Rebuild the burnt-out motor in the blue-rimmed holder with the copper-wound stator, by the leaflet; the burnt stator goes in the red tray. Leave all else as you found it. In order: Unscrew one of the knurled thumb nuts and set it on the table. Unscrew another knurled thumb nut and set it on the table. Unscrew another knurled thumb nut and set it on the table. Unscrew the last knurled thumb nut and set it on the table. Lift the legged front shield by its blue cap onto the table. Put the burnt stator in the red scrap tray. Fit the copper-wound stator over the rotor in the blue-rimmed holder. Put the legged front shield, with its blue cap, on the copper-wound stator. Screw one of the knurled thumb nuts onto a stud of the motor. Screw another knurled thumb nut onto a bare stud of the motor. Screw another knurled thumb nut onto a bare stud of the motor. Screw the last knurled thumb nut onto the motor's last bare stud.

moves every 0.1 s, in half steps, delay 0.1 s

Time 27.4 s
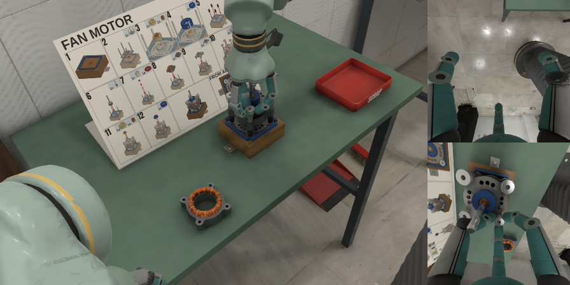C546 R508636410499600500532500405016t500485648i515508648m486508648e576574433 L467610286500600500536500593142t500582647i571459647m429459647e508557228

R503498499500368500500t500509495i488494494m511493494
R503498499502350501500t500509496i490494495m510495495
R503496499502350501500t500509496i490493495m511495495
R504496498502362501500t500510495i489493494m513494494
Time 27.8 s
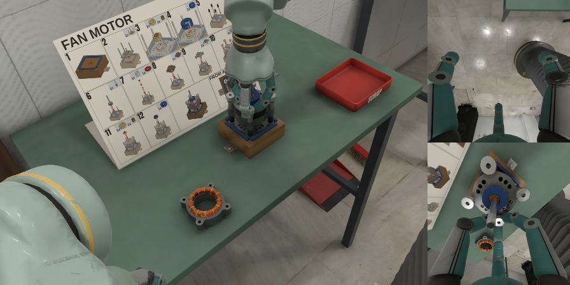C546 R508636410500600500578500437014t500486647i513508647m486507647e576572432 L467610286500600500536500593142t500582647i571459647m429459647e508557228

R504496498500402500500t500511494i488492493m514494492
R504496498500444500500
Rt500511495m514494493
Rt500508497i492494496m510496496
